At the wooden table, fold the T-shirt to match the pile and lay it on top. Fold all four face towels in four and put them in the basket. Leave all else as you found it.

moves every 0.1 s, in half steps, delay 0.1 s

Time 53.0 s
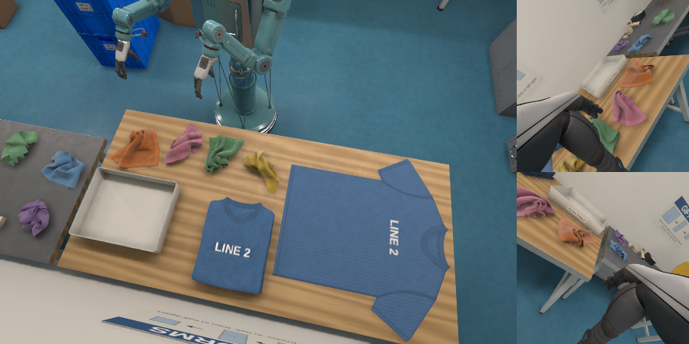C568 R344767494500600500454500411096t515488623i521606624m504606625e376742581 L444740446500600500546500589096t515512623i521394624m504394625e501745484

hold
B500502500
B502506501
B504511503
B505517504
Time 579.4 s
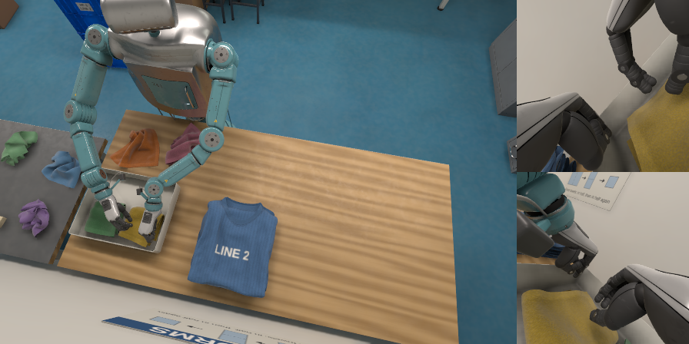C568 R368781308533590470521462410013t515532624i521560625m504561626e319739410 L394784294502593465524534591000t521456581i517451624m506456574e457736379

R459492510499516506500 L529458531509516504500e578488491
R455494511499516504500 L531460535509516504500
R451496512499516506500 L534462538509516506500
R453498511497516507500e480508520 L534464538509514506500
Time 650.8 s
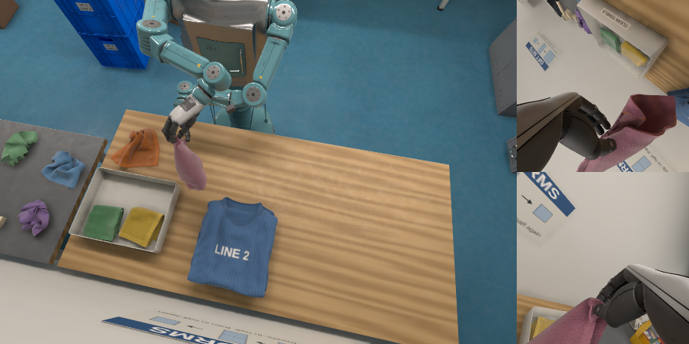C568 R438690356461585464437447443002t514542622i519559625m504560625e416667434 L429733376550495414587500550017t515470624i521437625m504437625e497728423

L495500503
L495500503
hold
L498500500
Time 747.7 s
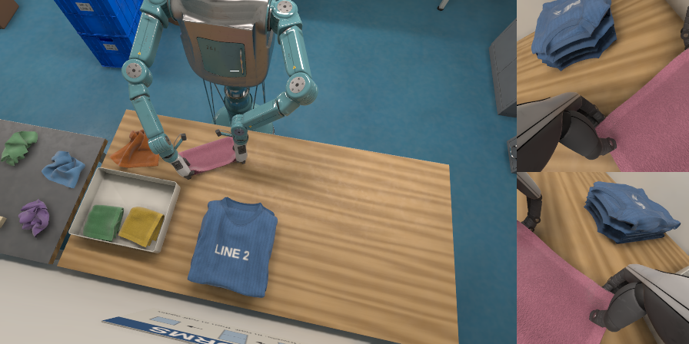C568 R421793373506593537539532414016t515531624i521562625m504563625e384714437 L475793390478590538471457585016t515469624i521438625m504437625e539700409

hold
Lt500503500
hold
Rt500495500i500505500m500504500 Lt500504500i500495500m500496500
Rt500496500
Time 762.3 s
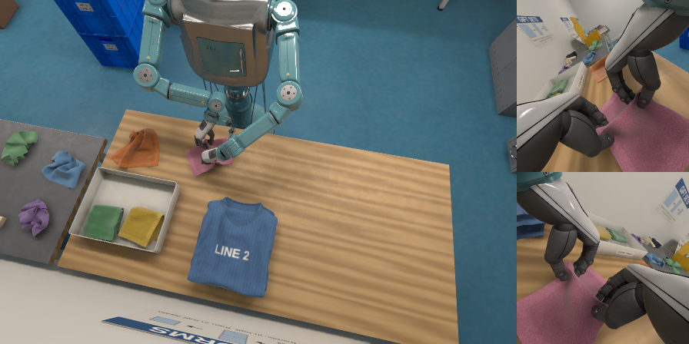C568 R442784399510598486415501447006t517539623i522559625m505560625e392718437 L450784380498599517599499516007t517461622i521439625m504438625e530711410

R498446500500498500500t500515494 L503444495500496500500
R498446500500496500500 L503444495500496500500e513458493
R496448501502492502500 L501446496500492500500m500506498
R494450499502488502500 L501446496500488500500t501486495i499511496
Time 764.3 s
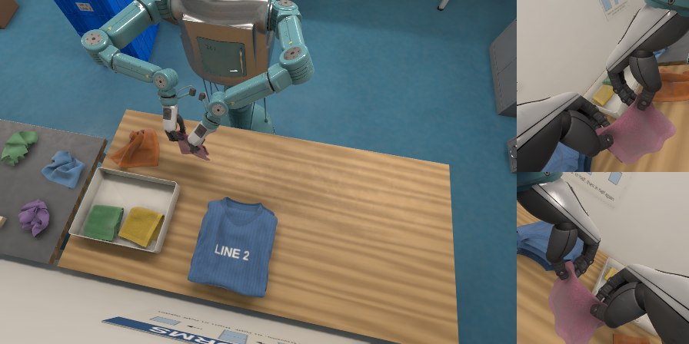C568 R424742387517598496473501404004t519539623i522559625m504558624e357690448 L442742377487599511562500578007t514461623i522440625m504439625e530670409

R476486480498472500500 L490484500500472498500
R478486480498472500500 L492486500498472498500
R480488482500472500500 L492490502498470498500
R482490483500472500500e490490510 L492490502500470500500t504485495
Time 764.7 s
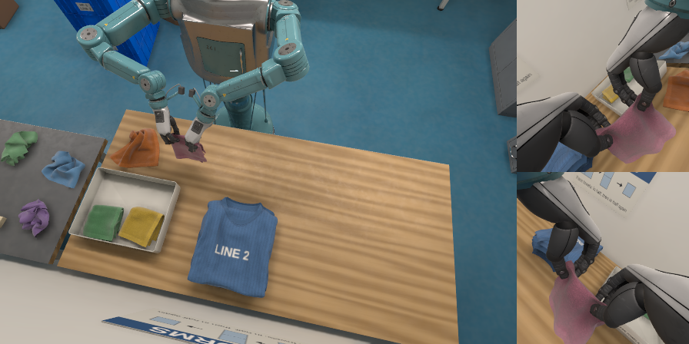C568 R420739383518598499493501400004t519539623i522559625m504558624e353689452 L439738377485599508545500589007t513461623i522440625m504438625e526667410

R485492485498474500500 L495492503500474500500e474486505
R487494486498478500500 L496494503500476500500
R490496490500484500500 L498496502500482498500
R493498493500488500500 L498496502500488498500
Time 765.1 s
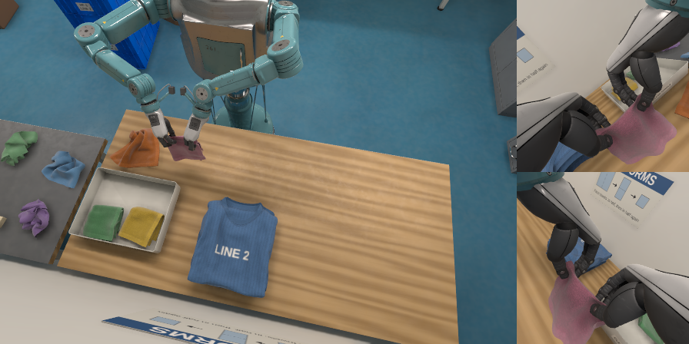C568 R417737380518598502512500401004t520539623i522559625m504558624e352688453 L438737378484599505527500596007t513461623i522440625m504438625e521665411

R495500495 L500498502500492500500
R495500497
hold
hold
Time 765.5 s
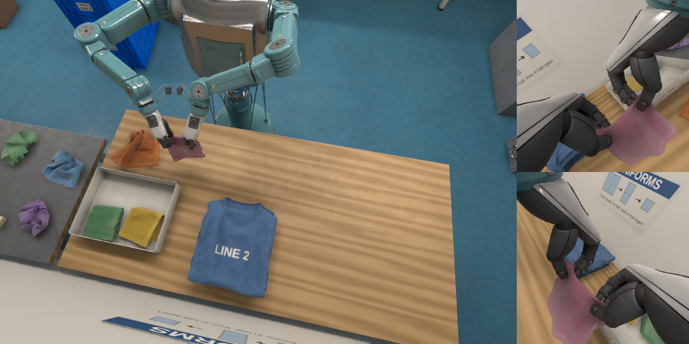C568 R417737379518598503517500401004t520540623i522559625m504558624e351688453 L437737378484599504522500598007t512461623i522440625m504438625e519665411

hold
hold
hold
hold
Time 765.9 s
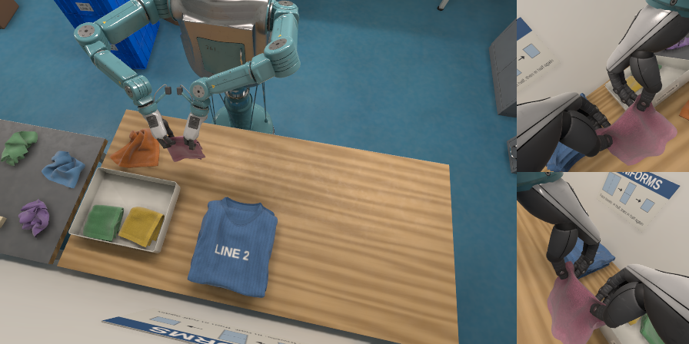C568 R417737379518598503517500401004t520540623i522559625m504558624e351688453 L437737378484599504522500598007t512461623i522440625m504438625e519665411

hold
hold
hold
hold
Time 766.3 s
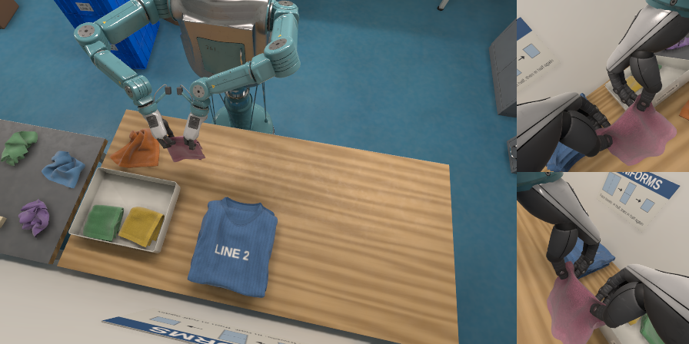C568 R417737379518598503517500401004t520540623i522559625m504558624e351688453 L437737378484599504522500598007t512461623i522440625m504438625e519665411

hold
hold
hold
hold
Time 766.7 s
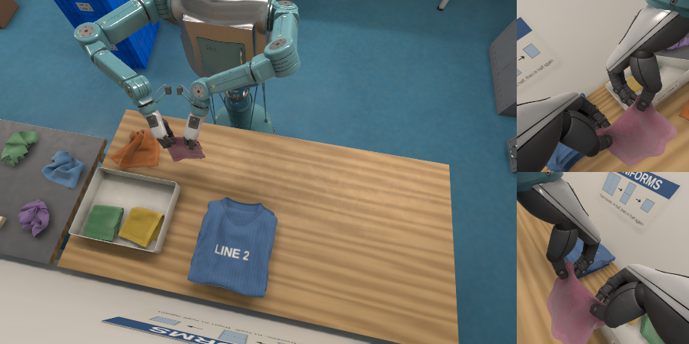C568 R417737379518598503517500401004t520540623i522559625m504558624e351688453 L437737378484599504522500598007t512461623i522440625m504438625e519665411

hold
hold
hold
hold
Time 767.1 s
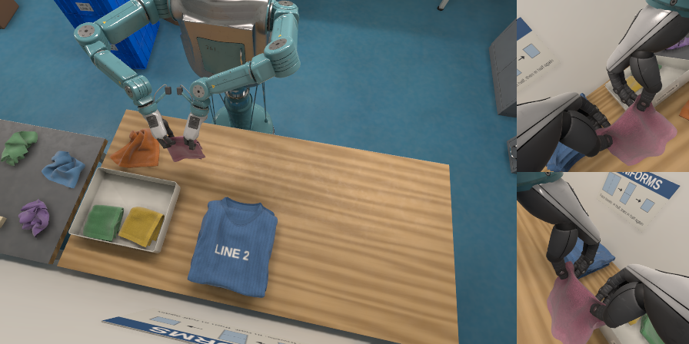C568 R417737379518598503517500401004t520540623i522559625m504558624e351688453 L437737378484599504522500598007t512461623i522440625m504438625e519665411

hold
B503497499
B510491496
B518483492
B527475488
B534468485
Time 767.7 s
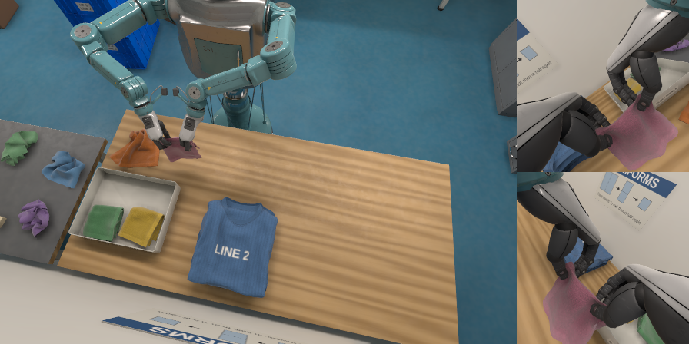C568 R411736377518598503516500401004t520540623i522559625m504558624e346688452 L432736376483599504523500597007t512461623i522440625m504438625e514665407

B540462482
B543458480
B546456479
B546456479
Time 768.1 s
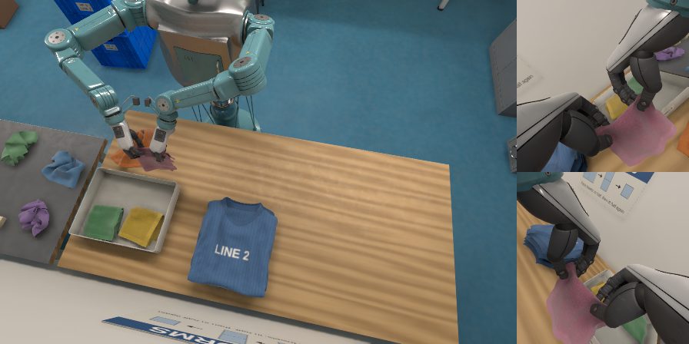C568 R385737367518598502511500401004t520540623i522559625m504558624e324688445 L405737365484599505528500596007t513461623i522440625m504438625e489665392

B545457480
B543459481
L504498499 B539463483
B533468485
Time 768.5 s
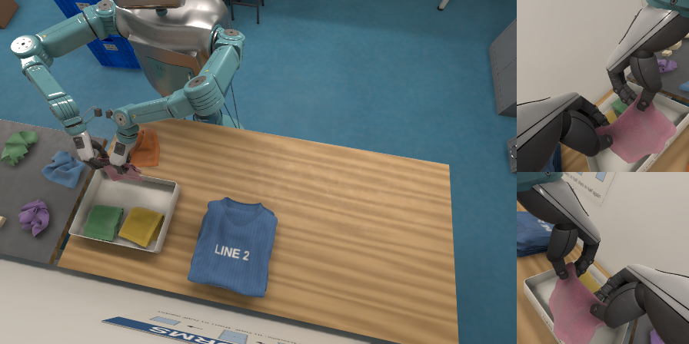C568 R353737357519598501504500400004t519539623i522559625m504558624e298688438 L373737353484599506534499594007t513461623i522440625m504438625e459665375

B526475488
Lt504485494 B518483492
B509491496
hold
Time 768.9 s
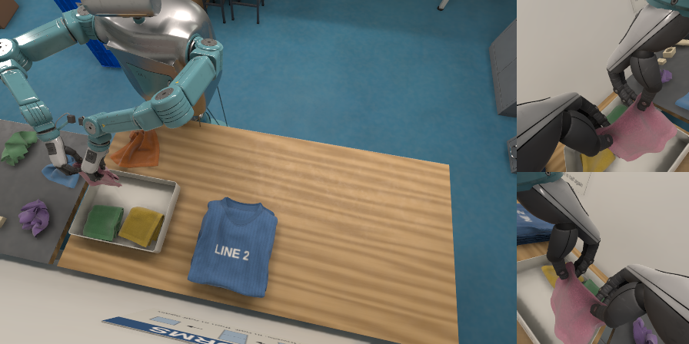C568 R333737351519598500501500400004t519540623i522559625m504558624e282688435 L354737347485599507537499593007t513461623i522440625m504438625e440665366

hold
hold
hold
hold
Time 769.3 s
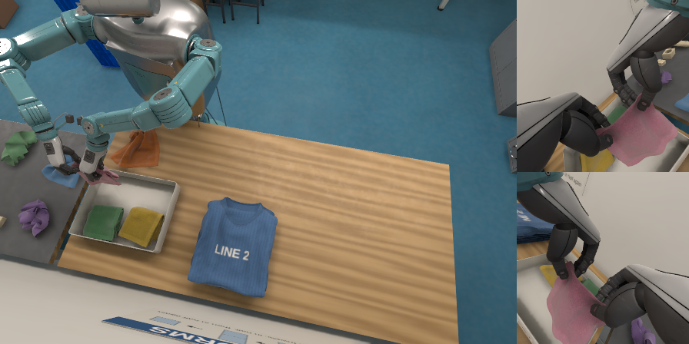C568 R333737352519598500501500400004t519540623i522559625m504558624e281688435 L354737347485599507538500593007t513461623i522440625m504438625e440665366

hold
hold
R500500500500500500500 L500500500500500500500
hold
